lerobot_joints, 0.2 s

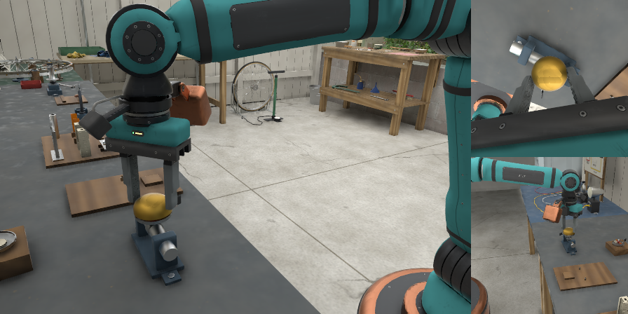R joints -48 15 83 0 81 126, 568 554 102, 1 0 -100, 98 20 1, 53. Camera 230 903 356, 46 -81 -37, -87 -50 2
{"j1.pos": -47.7, "j2.pos": 15.1, "j3.pos": 83.1, "j4.pos": -0.3, "j5.pos": 81.4, "j6.pos": 126.2, "grip.pos": 48}

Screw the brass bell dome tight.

{"j1.pos": -47.7, "j2.pos": 15.3, "j3.pos": 83.6, "j4.pos": -0.3, "j5.pos": 80.9, "j6.pos": 136.3, "grip.pos": 43}
